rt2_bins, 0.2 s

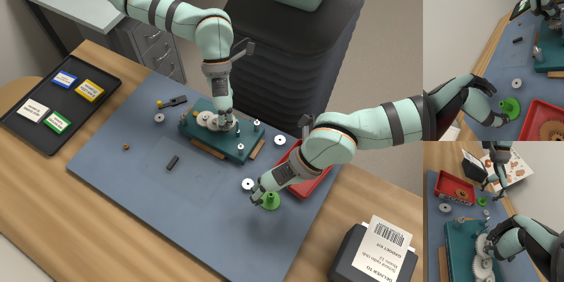R 392 26 919, 0 0 -100, 83 56 0, 8, tips 13 28 104, 18 48 105, 3 49 105. L 490 202 895, 0 0 -100, -82 57 0, 49, tips 13 -8 104, 18 -69 105, 3 -70 105. Base. Camera 734 285 1558, -37 -34 -86, -55 83 -10

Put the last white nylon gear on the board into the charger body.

0 128 128 126 127 123 128 255 128 128 128 128 128 128 128 128 128 128 128 128 128 128 128 101 128 128 128 128 128 128 128 128 128 128 128 128
